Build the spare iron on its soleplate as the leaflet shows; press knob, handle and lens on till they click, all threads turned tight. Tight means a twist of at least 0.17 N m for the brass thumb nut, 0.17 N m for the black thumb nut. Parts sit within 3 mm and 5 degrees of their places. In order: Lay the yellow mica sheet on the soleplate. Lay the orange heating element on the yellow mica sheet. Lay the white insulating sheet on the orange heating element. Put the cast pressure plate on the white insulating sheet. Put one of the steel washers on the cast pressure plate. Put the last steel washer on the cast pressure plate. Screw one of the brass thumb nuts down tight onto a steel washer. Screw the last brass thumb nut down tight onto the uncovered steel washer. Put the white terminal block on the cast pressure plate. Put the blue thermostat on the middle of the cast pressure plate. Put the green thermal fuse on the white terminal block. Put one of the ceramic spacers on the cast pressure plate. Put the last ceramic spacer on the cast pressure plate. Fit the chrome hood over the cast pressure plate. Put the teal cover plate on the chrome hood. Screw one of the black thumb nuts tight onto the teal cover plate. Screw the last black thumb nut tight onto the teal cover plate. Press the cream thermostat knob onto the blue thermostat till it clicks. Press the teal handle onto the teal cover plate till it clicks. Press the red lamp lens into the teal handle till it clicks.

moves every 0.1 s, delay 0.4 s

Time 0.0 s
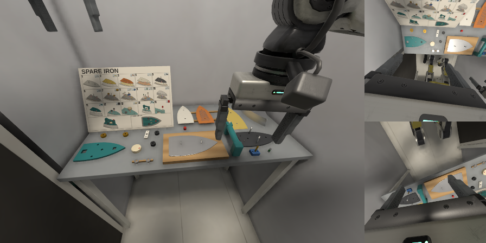C537 R536548295500600500400500509110e604504275 L436502341500600500600500491110e418481280

hold
R500499504
R500498509
R501495519
R501492531
R501489541
R501488546
R501487548e479495513
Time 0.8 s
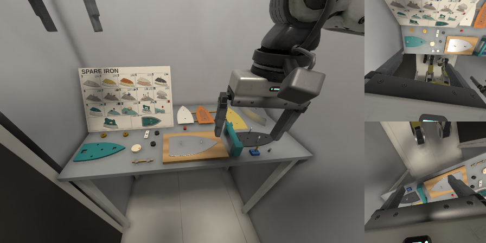C537 R536547298500600500400500509110e604504275 L436502341500600500600500491110e418481280

R501486549
R502486550
R501487550e469495514
R501488547e465489511
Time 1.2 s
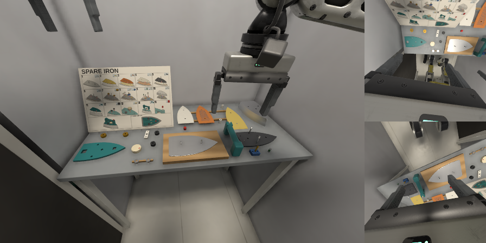C537 R536542315500600499400500509110e598505280 L436502341500600500600500491110e418481280

R501488543e463490510
R501490534
R500493523
R500497512
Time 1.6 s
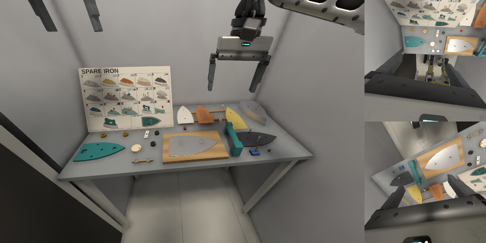C537 R537537336500600499400500509110e587503286 L436502341500600500600500491110e418481280

R500499505
hold
hold
hold
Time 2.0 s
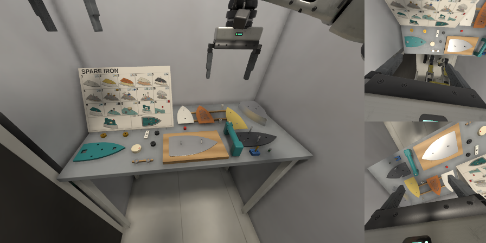C537 R537533349500600499400500509110e573500290 L436502341500600500600500491110e418481280

B495500500
B482500500
B470500500
B467500500
B477500501
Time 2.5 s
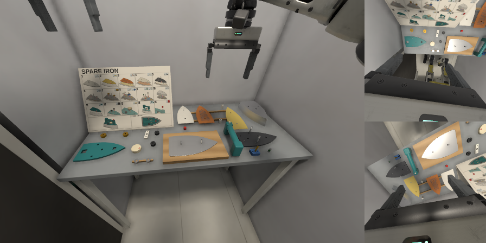C537 R537533350500600500400500509110e572501290 L436502341500600500600500491110e418481280

B491500498
B500500487
B502500471
R502500499 L502499500 B501500456
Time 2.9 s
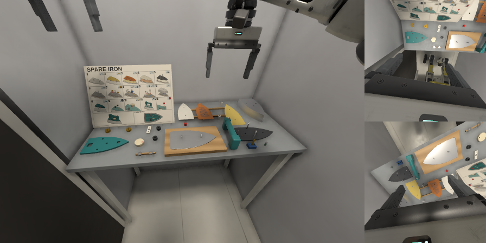C537 R537533350500600500400500509110e572501291 L436502341500600500600500491110e419481280

R502499499 B500500444
B500500435
R501500500 L501501500 B500500430
L501500500 B500500429
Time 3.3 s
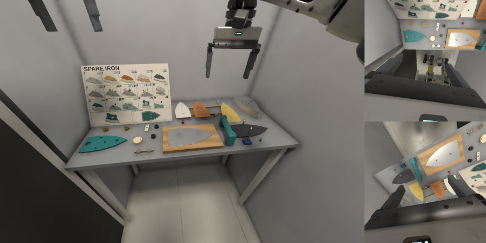C537 R537533350500600500400500509110e572500290 L436502341500600500600500491110e419481280

B500500431
B500500438
B500500448
B500500462
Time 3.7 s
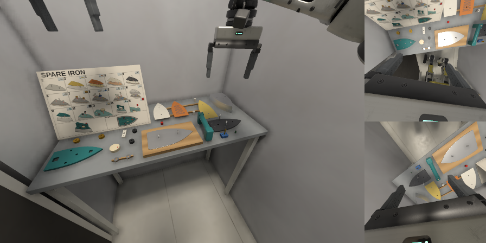C537 R538533349500600500400500509110e572500290 L436502341500600500600500491110e419481280

R498500500 B500500477
L498500500 B502500491
R498500500 L497500499 B510500499
B524500502
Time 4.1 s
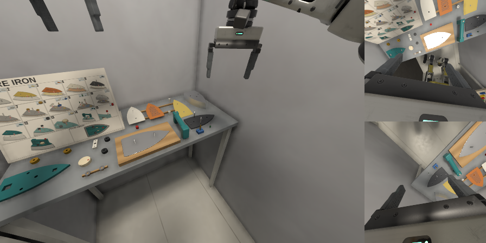C537 R538533349500600500400500509110e572501290 L437502341500600500600500491110e419481280

R500501502 B540500501
B551500501
B557500500
B558500500
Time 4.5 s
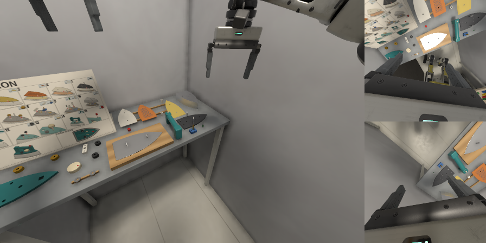C537 R537533350500600500400500509110e572501291 L436502341500600501600500491110e419481280

B554500500
B545500501
L500500499 B533500501
B518500500
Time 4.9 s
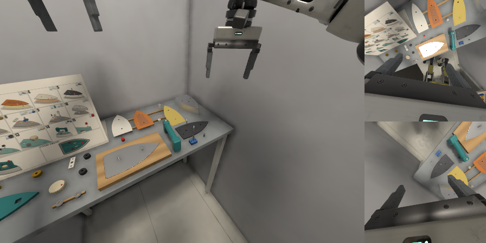C537 R537533350500600500400500509110e572500290 L436502341500600500600500491110e418481280

B505500503
B498500512
B498500524
R499500501 L498500500 B500500537
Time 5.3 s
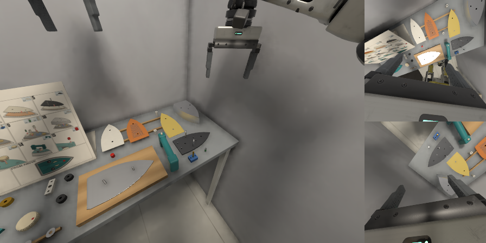C537 R537533349500600500400500509110e572500290 L436502341500600500600500491110e418481279

B501500549
R498500500 B500500559
L499500499 B500500567
B500500572
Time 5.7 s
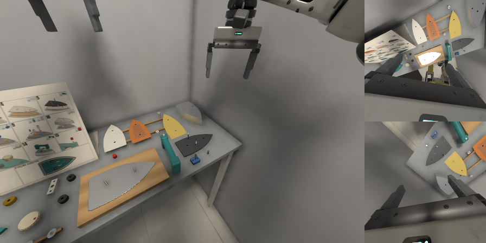C537 R537533350500600500400500509110e572501290 L436502341500600500600500491110e418481280

B501500575
B501500576
R500500500 B500500575
B500500572
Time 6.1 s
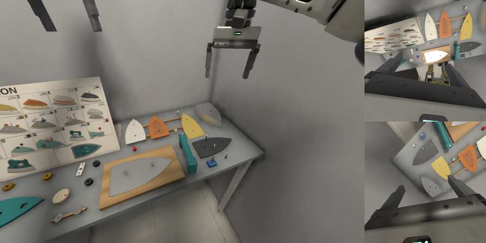C537 R537533350500600500400500509110e571501290 L436502341500600500600500491110e418481280

L500499499 B500500566
B500500558
L501500500 B500500548
B500500536
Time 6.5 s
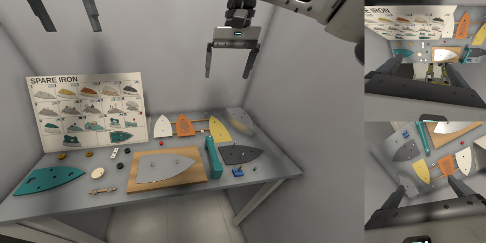C537 R537533350500600500400500509110e571500290 L436502341500600500600500491110e418481279

R501500500 B500500524
R502500500 L501500501 B500500511
R502500500 L502500501
hold
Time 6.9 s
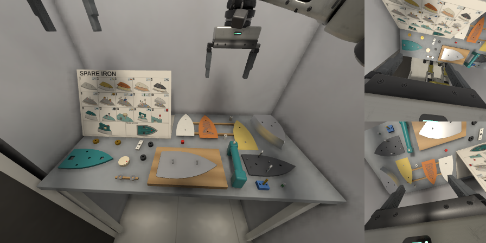C537 R537533350500600500400500509110e571501290 L436502341500600500600500491110e418481280

hold
hold
R504505499500500500495
R509512498
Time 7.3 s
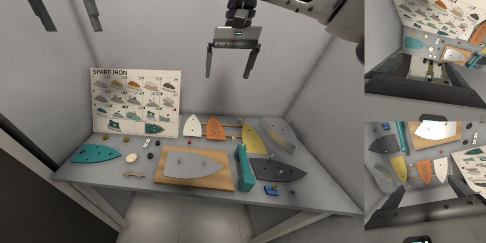C537 R537533350500600500400500509110e572501290 L436502341500600500600500491110e418481280

R516522497
R523530495499500500500
R528537494498501500500
R531540494
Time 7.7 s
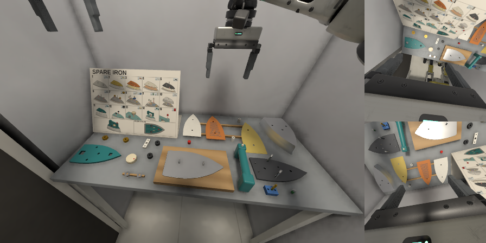C537 R538534349500600500400500509108e573501290 L436502341500600500600500491110e419481280

R531542493499500500500
R531542493499500500500
R531542493
R532542493498501500500
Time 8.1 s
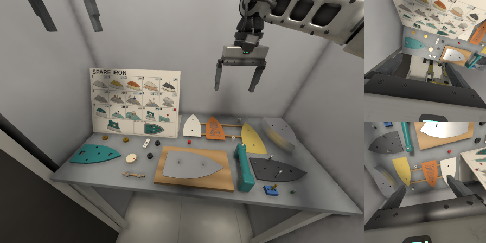C537 R547546348500600499400500509105e585506289 L436502341500600500600500491110e418481280

R532542493
R531541493e519515489
R528538493499500501500
R525534494
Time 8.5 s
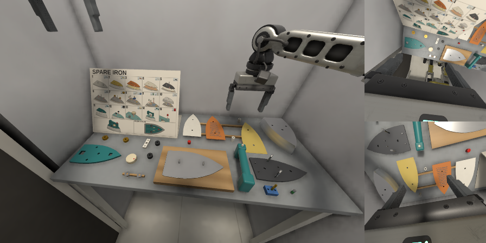C537 R560564345500600498400500510105e598515285 L436502341500600500600500491110e418481280

R520529496499500500500
R514524497
R508519498 L500500500
R504514499
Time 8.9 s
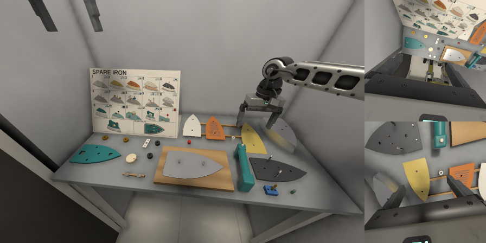C537 R573581342499600495401500510105e606523280 L436502341500600500600500491110e418481280

R501507500
hold
hold
R500500500
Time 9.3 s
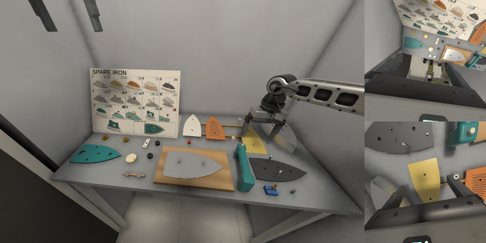C537 R580592340499600495401500510105e609528278 L436502341500600500600500491110e418481280

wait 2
R499504500
R499508500
R499514499
R499516499
R498514499
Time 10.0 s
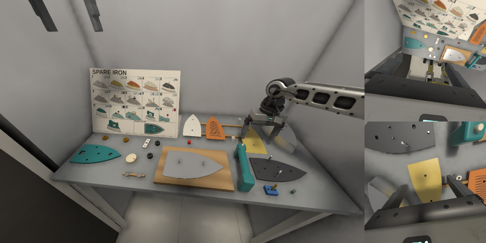C537 R580594340499600495401500510105e609528278 L436502341500600500600500491110e418481280

R499509500
R500504500
hold
hold
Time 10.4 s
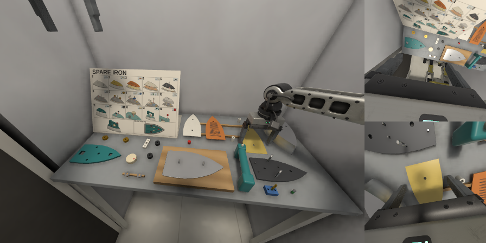C537 R580599340499600495401500510105e609531278 L436502341500600500600500491110e418481280

hold
hold
R500500500500500500465
hold
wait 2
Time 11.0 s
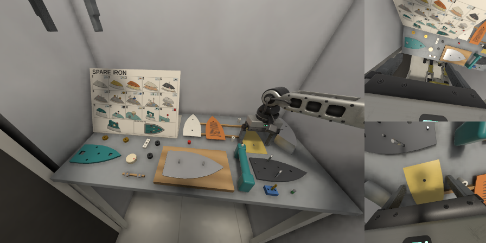C537 R580602340499600495401500510105e609532278 L436502341500600500600500491110e418481280

R500497500
R500491500
R499480499
R497467499
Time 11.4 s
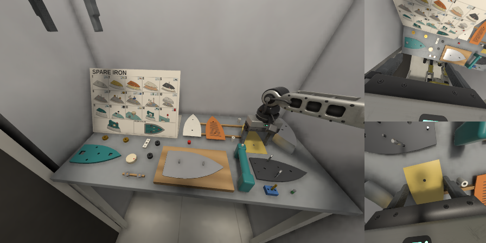C537 R580602340499600495401500510087e609532278 L436502341500600500600500491110e418481280

R493458497
R487454494e499478498
R478461488e498478498
R466474483e497486500
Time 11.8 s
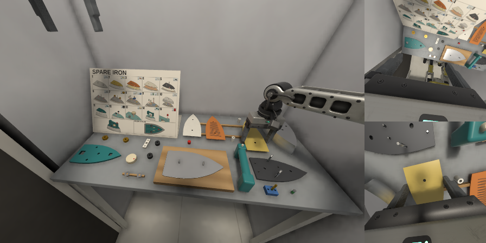C537 R579596339499600495401500510087e609530278 L436502341500600500600500491110e418481280

R458488479500503500500e495492503
R454498477499508500500
R453503476498514501500
R452504476498521501500
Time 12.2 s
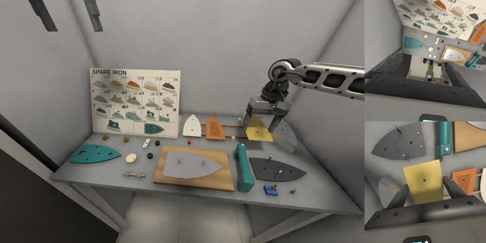C537 R572578336500600495401500510087e609522277 L436502341500600500600500491110e418481280

R453504477498526501500
R454504477498530501500
R456504478498532502500e485494510
R458504479498533502500e484494510
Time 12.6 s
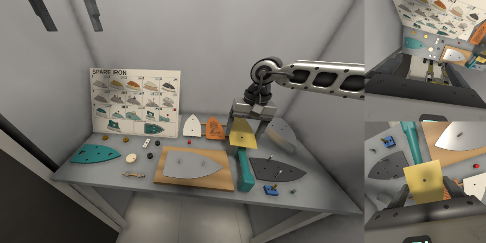C537 R552577326499600494403500525087e606519279 L436502341500600500600500491110e418481280

R458503480498533503500e483495510
R458503481498533503500e481494510
R459503481498532503500
R460503481499532502500
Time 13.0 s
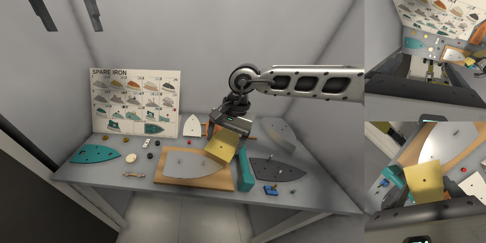C537 R533579316494600493424500564087e599518284 L436502341500600500600500491110e418481280

R462504482499532502500
R464506484499531503500
R470509486500526503500
R478514490500519502500
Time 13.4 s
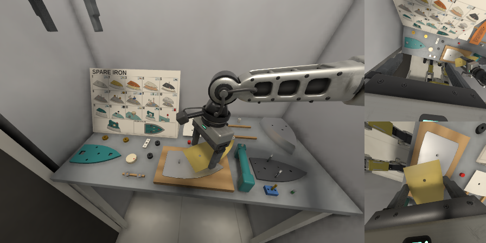C537 R515581308487599495462500592087e591515288 L436502341500600500600500491110e418481280

R486516493500512501500
R494516497e493502503
R499511499
R500505500500500500500
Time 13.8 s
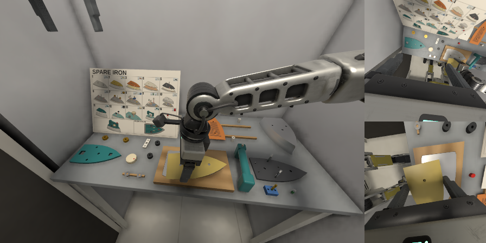C537 R501584301483599500502500600087e581513292 L436502341500600500600500491110e418481280

hold
hold
hold
hold
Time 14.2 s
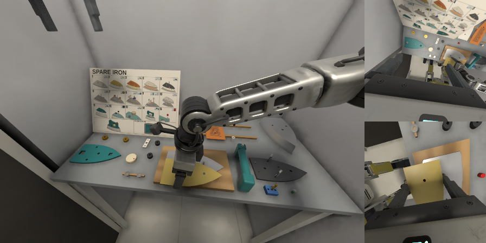C537 R498590300483598502509500600087e577513294 L436502341500600500600500491110e418481280

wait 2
R501500506
R503500513
R504500520
R504500524
R504501523
R503502518
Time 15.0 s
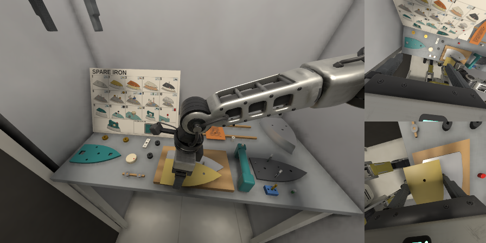C537 R498590301483598502509500600087e577514294 L436502341500600500600500491110e419481280

R502505511
R501508506
R500508503
R500507501
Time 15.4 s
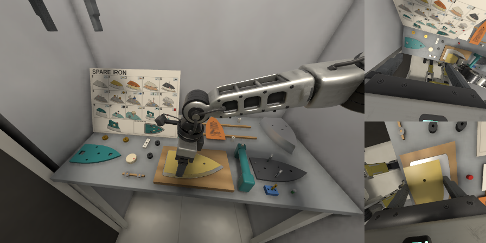C537 R500590310483598501509501600087e578516294 L436502341500600500600500491110e419481280

hold
hold
R500500500
hold
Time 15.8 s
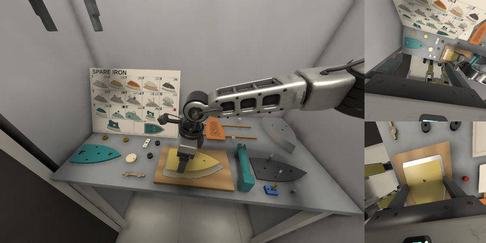C537 R501593313482598501509500600087e577518295 L436502341500600500600500491110e418481280

hold
R500505500
R500510500
R500511500
R500509500
hold
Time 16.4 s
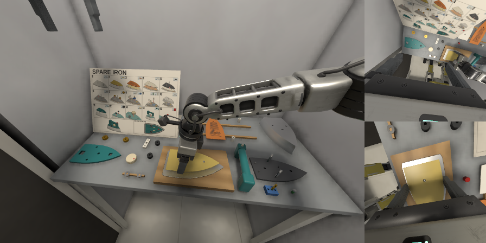C537 R501594313482598501509500600087e577519295 L436502341500600500600500491110e418481280

hold
R500500500
hold
hold
